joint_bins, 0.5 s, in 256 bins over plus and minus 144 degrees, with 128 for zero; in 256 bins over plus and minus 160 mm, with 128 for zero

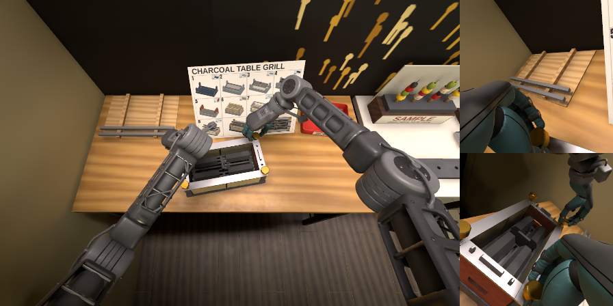R joints 65 17 -80 42 112 -73 -94, 599 -92 132, -1 2 -100, -31 95 3, 25, tips 15 27 124, 24 66 125, 6 67 125, -10 40 66. L joints 22 10 -34 92 -19 -103 84, 544 180 132, 1 2 -100, -53 -85 -2, 24, tips 15 -27 125, 24 -66 125, 6 -66 125, -10 -40 66. Torso joints 723. Base. Head 1 66. Camera 219 1 824, 40 0 -91, 1 -100 0

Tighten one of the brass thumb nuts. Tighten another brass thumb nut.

125 139 127 148 121 148 159 17 129 140 124 127 122 126 128 122 126 128 128 126 125 137 126 136 138 142 112 16 129 115 124 127 134 126 128 134 125 128 128 126 128 128 128 128 128 128
